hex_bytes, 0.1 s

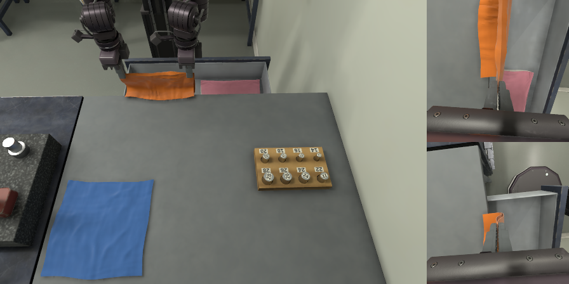R -300 644 622, 0 100 1, -1 -1 100, 2. L -76 643 626, 0 100 0, -1 0 100, 2. Base. Camera 1626, 1 87 49, 100 -1 0

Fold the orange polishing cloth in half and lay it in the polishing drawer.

80480389E800800800FF48037F889A800800800FDE800800800
